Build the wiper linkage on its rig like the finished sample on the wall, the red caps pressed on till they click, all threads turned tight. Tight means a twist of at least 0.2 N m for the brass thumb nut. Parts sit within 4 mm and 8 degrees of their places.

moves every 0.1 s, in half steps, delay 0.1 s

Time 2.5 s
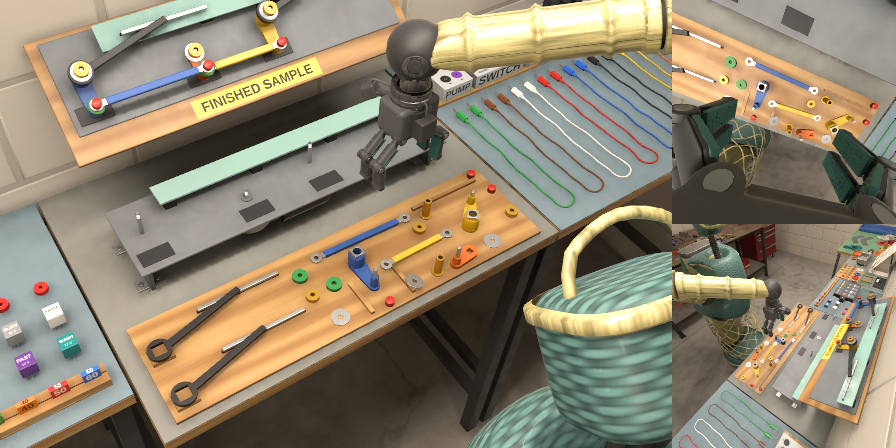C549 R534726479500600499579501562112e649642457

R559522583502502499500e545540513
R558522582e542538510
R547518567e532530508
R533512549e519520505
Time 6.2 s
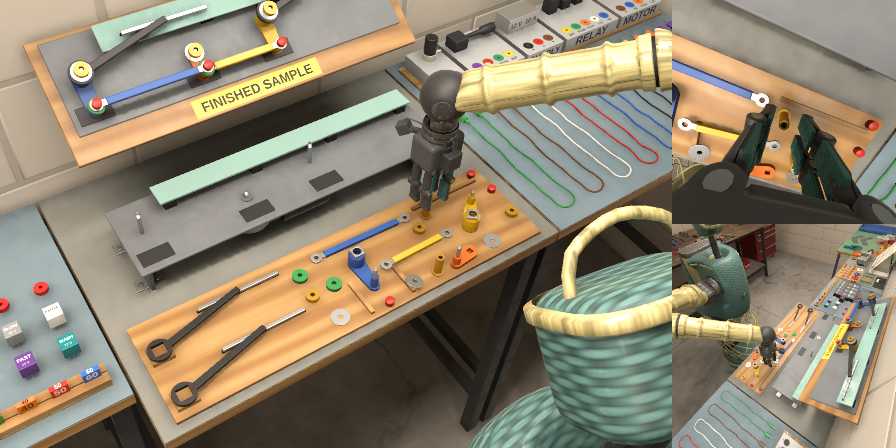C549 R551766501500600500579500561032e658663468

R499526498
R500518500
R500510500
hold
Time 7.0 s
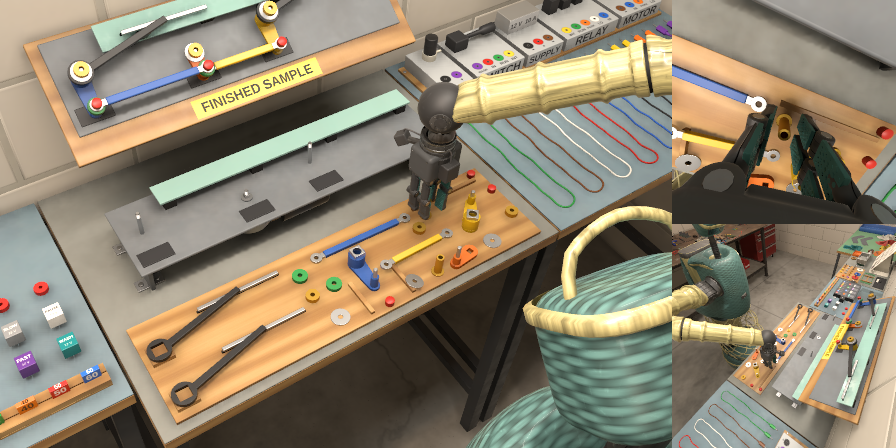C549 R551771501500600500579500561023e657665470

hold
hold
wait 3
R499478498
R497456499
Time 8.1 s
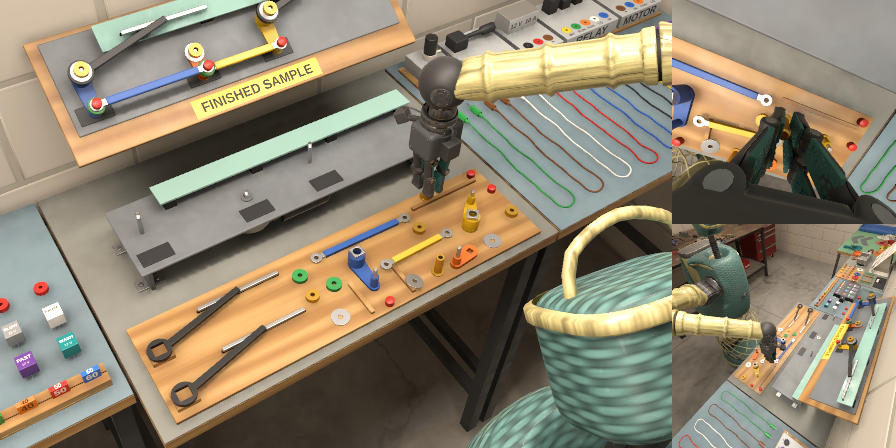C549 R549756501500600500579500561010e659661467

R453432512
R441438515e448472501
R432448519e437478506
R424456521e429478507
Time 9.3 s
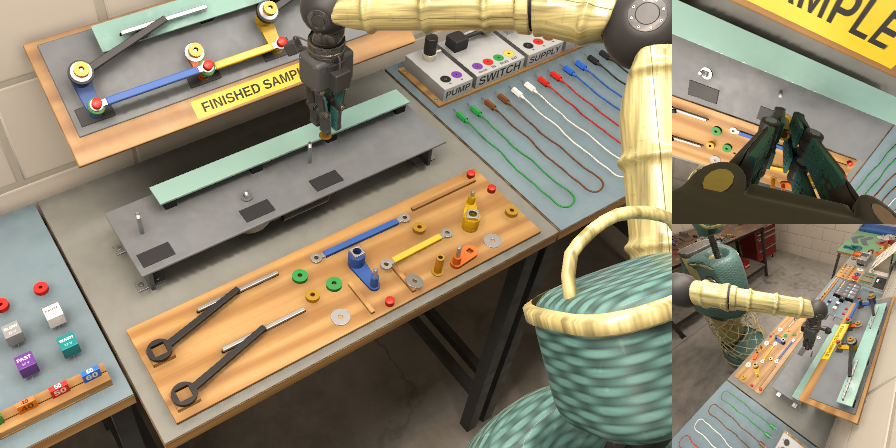C549 R498734516501600499579500561010e609651471

R471520508
R493518503
R503514501
R502512499
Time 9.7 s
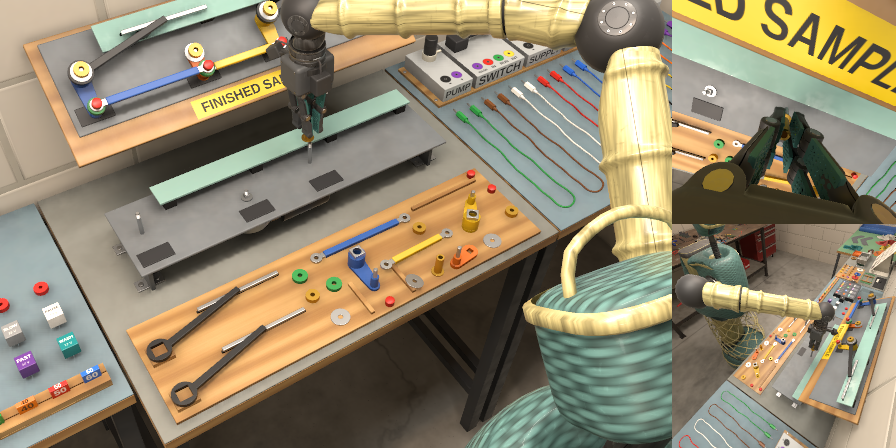C549 R493738518500600500579500561010e601654472

R500508500
hold
hold
hold
hold
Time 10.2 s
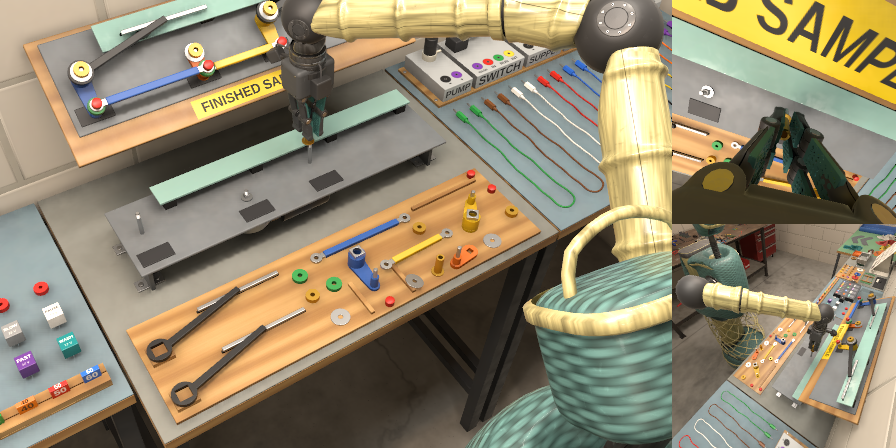C549 R493740518500600500579500561010e601654472

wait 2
R502500499
R505500502
R506500504501498502500
R503504501
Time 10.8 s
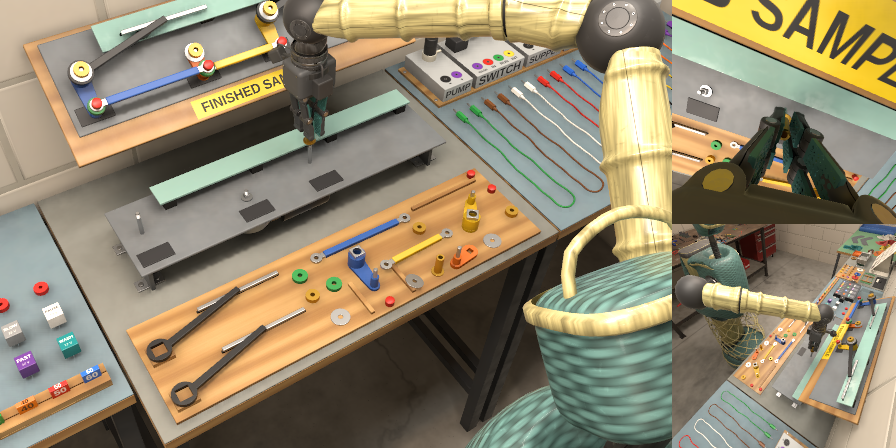C549 R494740518500600500579500561010e602654472

R500506500
R497508499
R499508498
R501508497
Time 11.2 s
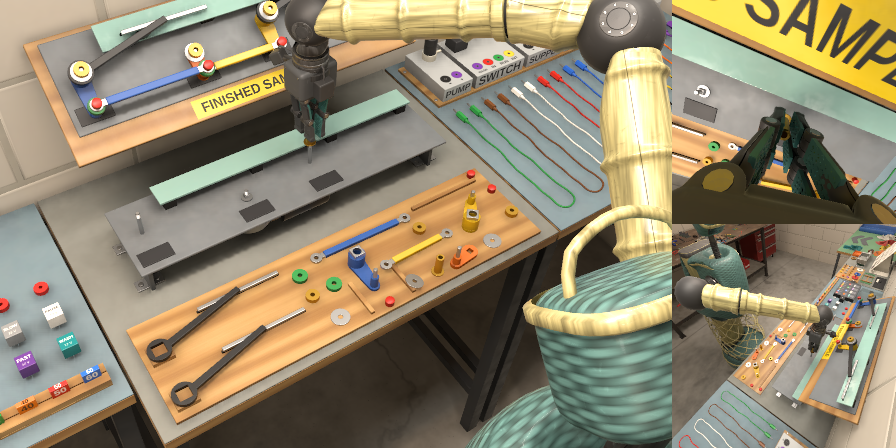C549 R494742518500600500579500562010e602655473

R500506500
hold
R499500498
hold
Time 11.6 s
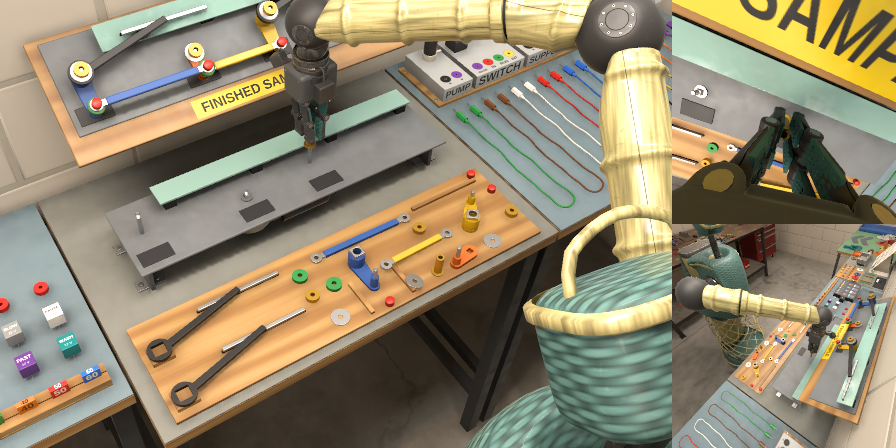C549 R494743518499600500579500562010e602655473

hold
R499514498
R499532498
R500544500e496520511
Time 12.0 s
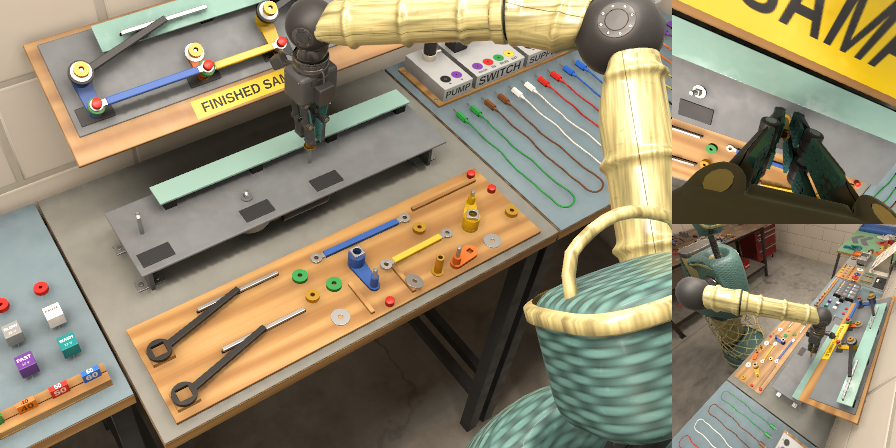C549 R494745518499600500579500562010e602655473

R500548500e496522511
R500536500e495516509
R499524498e496510506
R499510498e499504503
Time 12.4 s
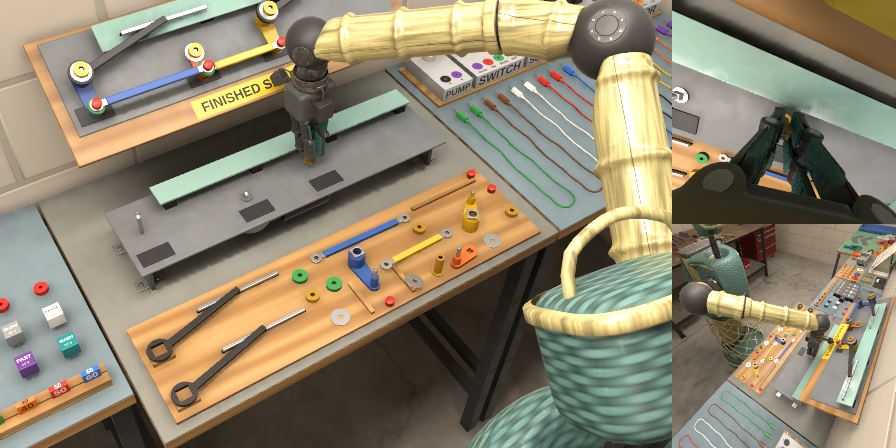C549 R494754518500600500579500562010e601659475

Re498502501
hold
hold
R501500497502500499522
hold
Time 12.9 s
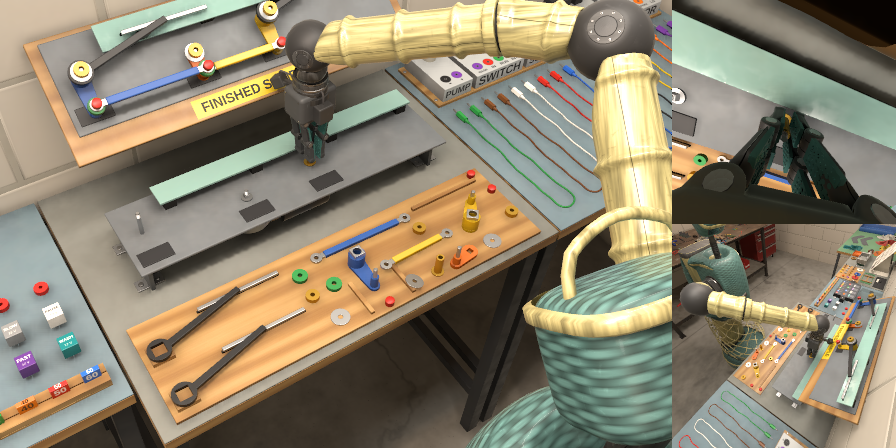C549 R494755518500600500579500562010e601660475

hold
hold
hold
hold
R500480500
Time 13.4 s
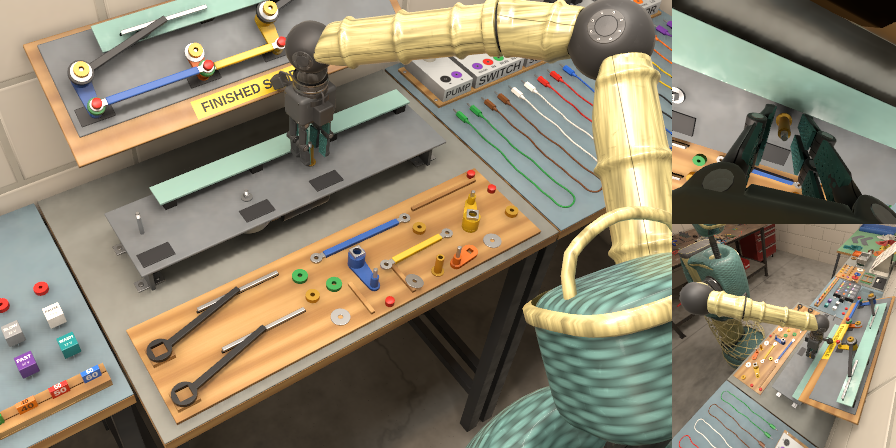C549 R494755518500600501579500562032e600659475

R500460500
R502452495
R510458489500500500492e519486494
R532470473500502500500e543482494
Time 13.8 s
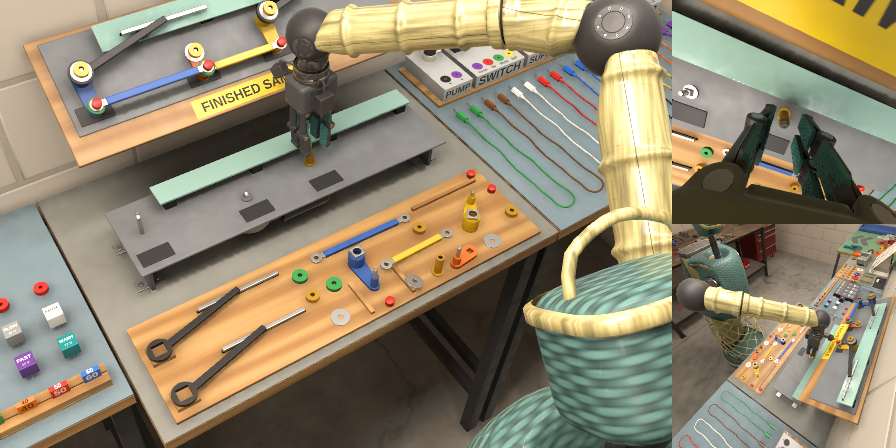C549 R494747518500600501579500562032e601656473

R554484454e563476490
R569490439500502500500e577474486
R575496432e582476483
R577502431497502499500e584480483
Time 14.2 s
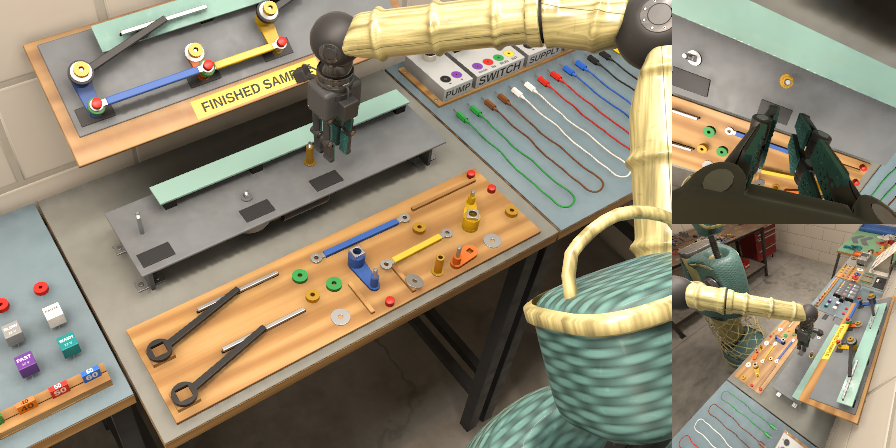C549 R506744507500600501580500560024e614652471

R576504434497504499500e581486481
R578506433e581490481
R577506431499504498500e581492480
R577510431499504498500e578496479
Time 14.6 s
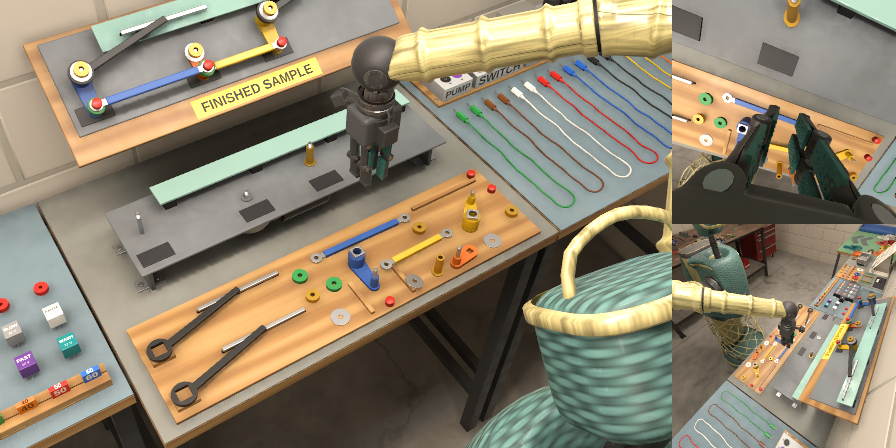C549 R525745491499600501581500558024e637648466

R575514432497504499500e576502479
R576518434497504499500e577506481
R574520435e574508480
R571528438499502498500e567514483
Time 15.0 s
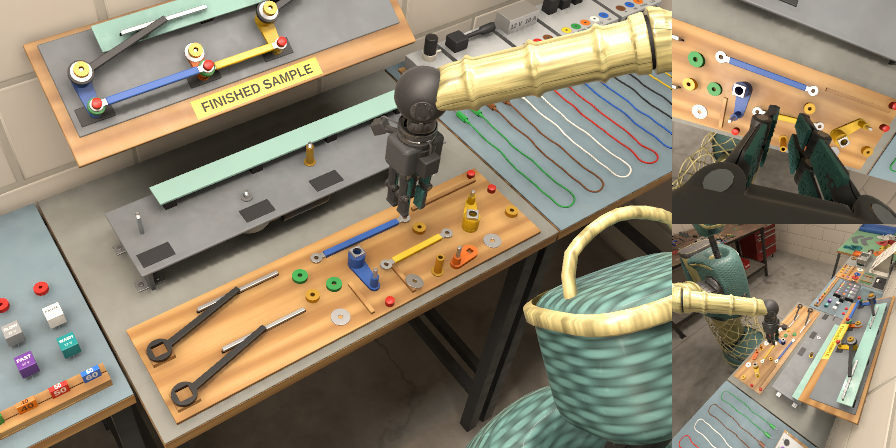C549 R539748478499600501583500556024e650648462

R563536444e559520489
R549544457499502498500e541520495
R536548467e527518501
R522546480499502498500
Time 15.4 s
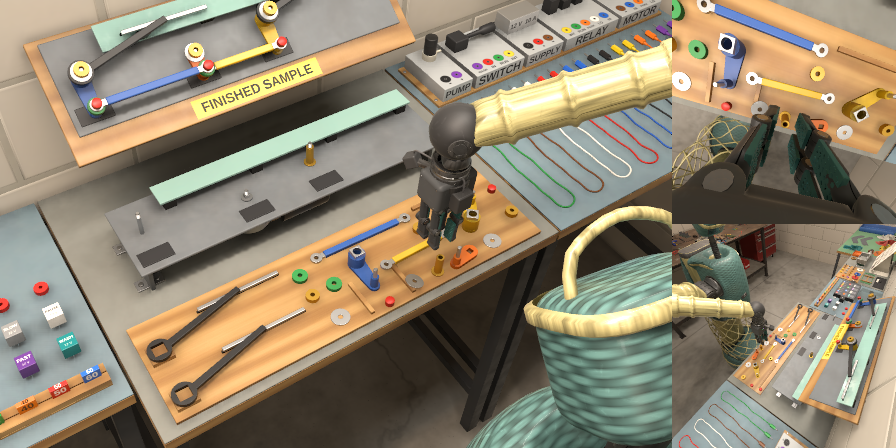C549 R553757466500600501583500555024e664653459

R509538490
R501522497
hold
hold
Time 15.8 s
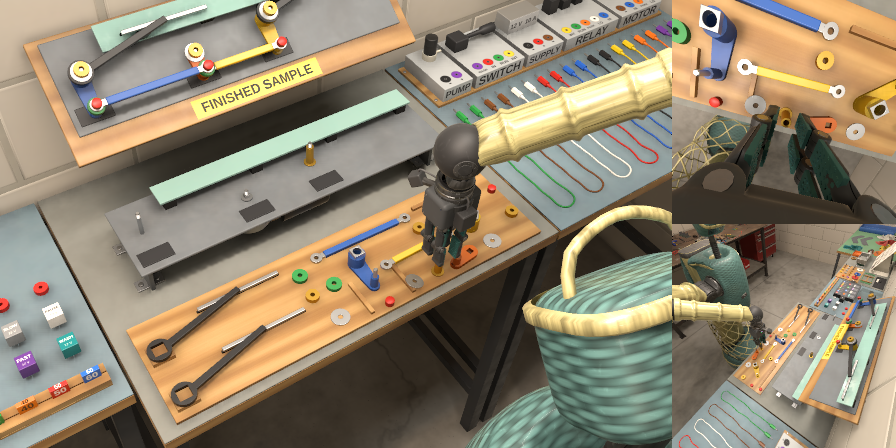C549 R554763465500600500584500555024e663654460

hold
hold
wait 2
R501520502
R502538505e493516514
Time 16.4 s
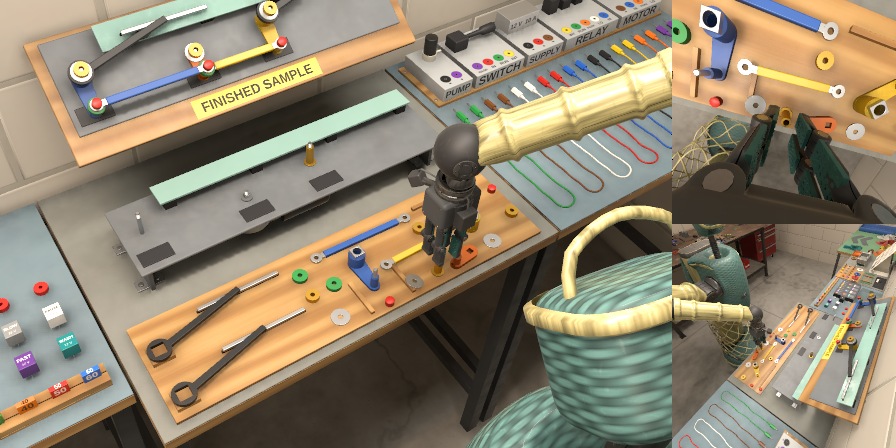C549 R554763465500600501584500555024e662654461

R502540504
R501532502
R499516498
hold
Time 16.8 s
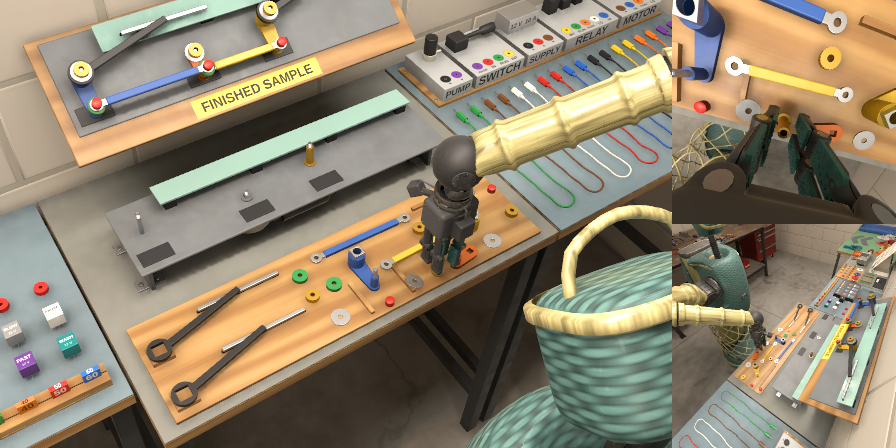C549 R554770466500600500584500555024e660656463

hold
R500500500500500500476
R500500500
hold
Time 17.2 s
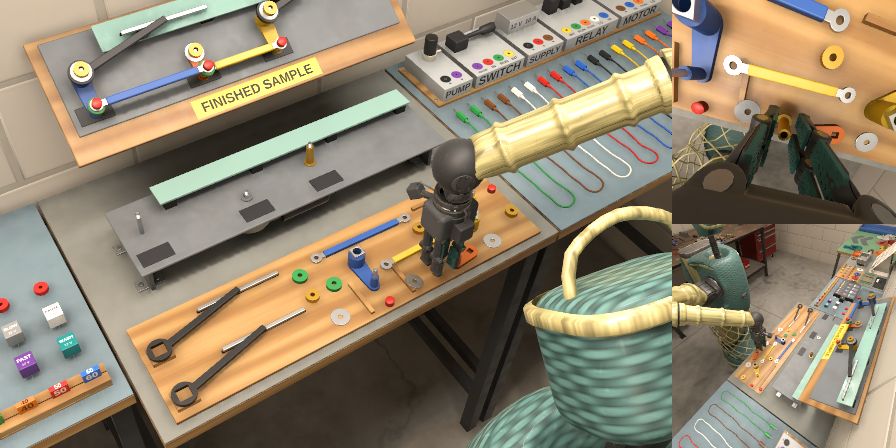C549 R554771466500600500584500555023e660656463

hold
hold
hold
hold
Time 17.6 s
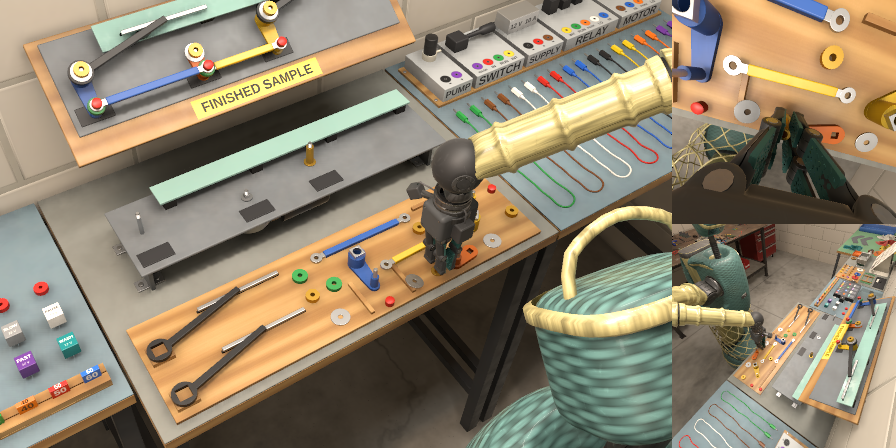C549 R554771466500600500584500555008e660656463

hold
R499478498
R497454499e519492487
R488440499
R478436501
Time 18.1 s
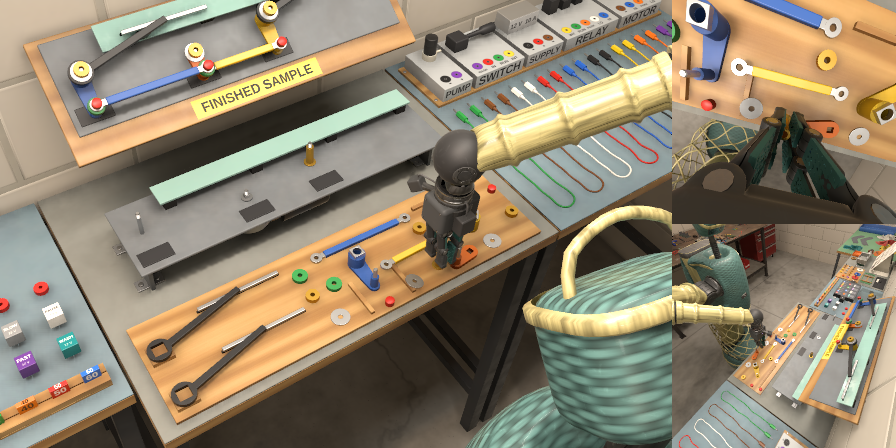C549 R554765466500600500584500555008e662655462

R463438501
R452440499e466470493
R436446500e450470500
R425452503
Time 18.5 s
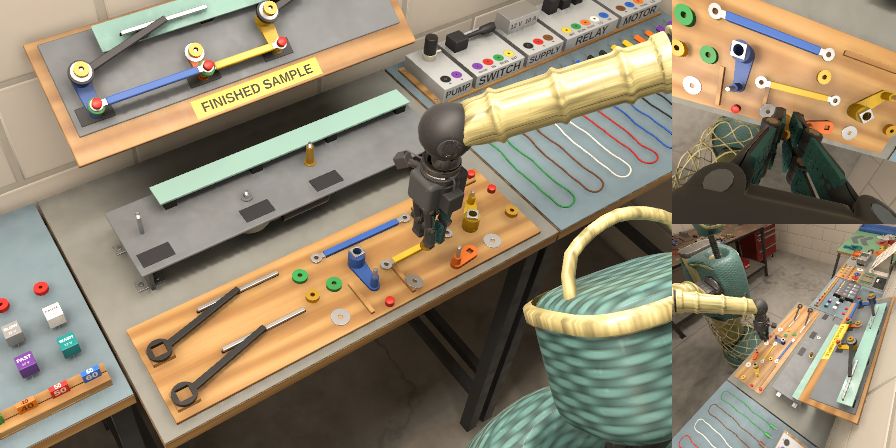C549 R545752466500600501584499555008e658649459

R414458503
R402460502e412470504
R396464502e404476505
R392472504e400480502
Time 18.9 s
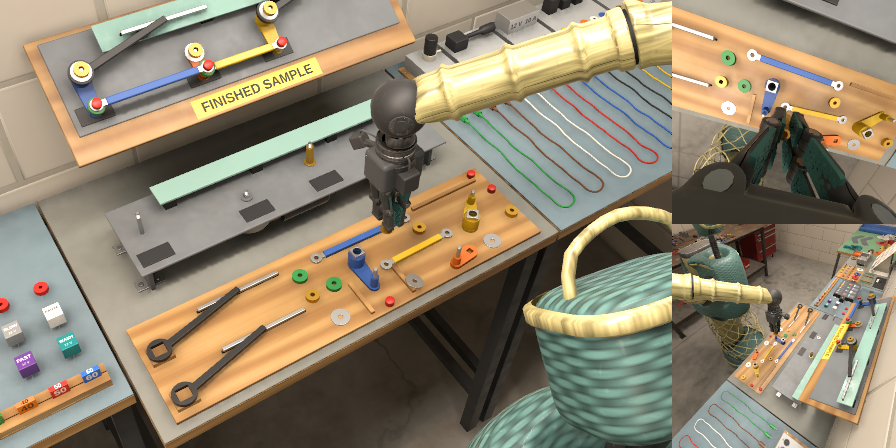C549 R526743467501600500584499555008e640641460

R390476503e398484501
R389480501e398490501
R390482503e399494499
R390486503e398500497
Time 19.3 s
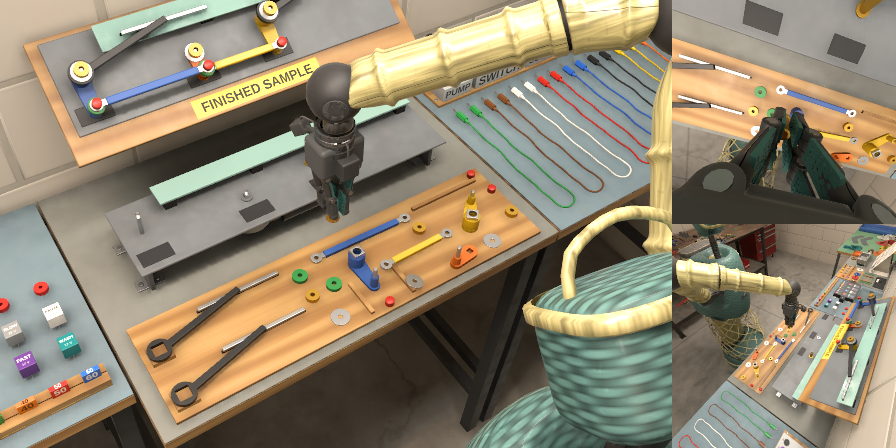C549 R502738467501600500584499555008e617638460

R388488504e397506495
R388492504e399510494
R388492504e400514492
R388494504e401518489
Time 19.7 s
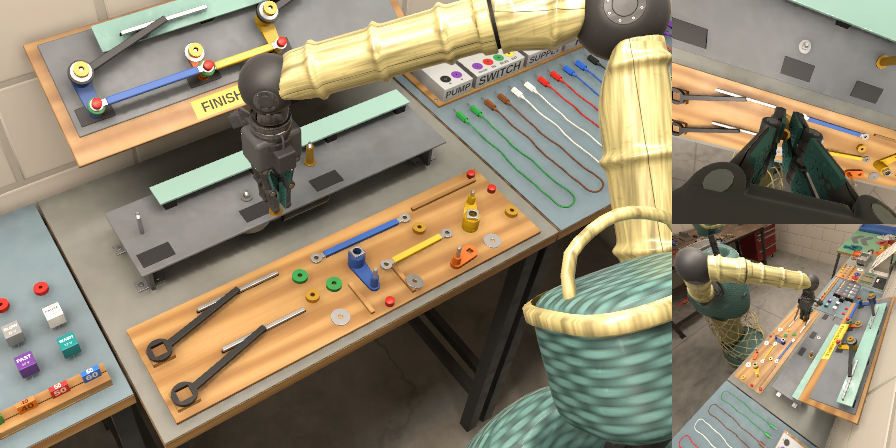C549 R474735468501600500584499555008e588640459

R390496503e402522486
R388496504e401528485
R388496504e400532481
R389498505e398536477
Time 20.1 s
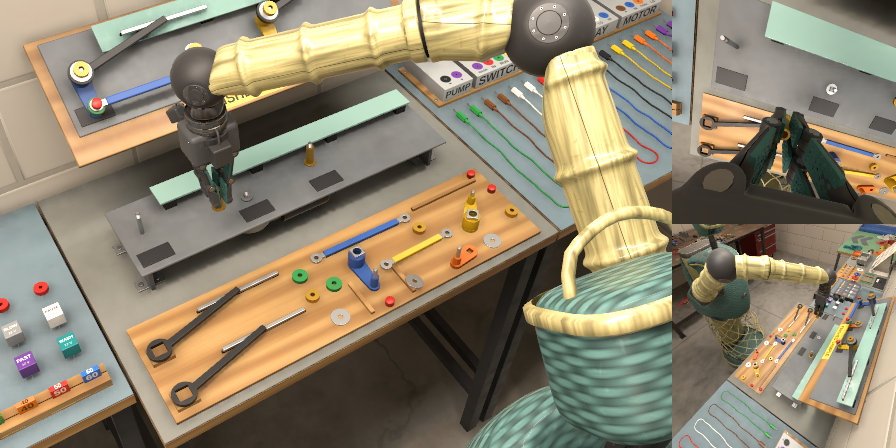C549 R450734469501600500584499555008e566646456

R389500505e399542475
R389504505e398550473
R401510504e409550472
R421514504
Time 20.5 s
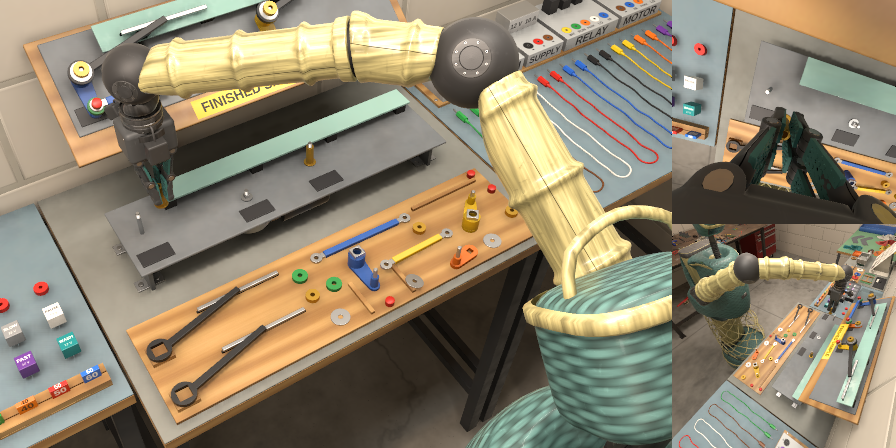C549 R429735470501600499584500555008e549654452

R453518503
R482518504
R500516504
R503514503
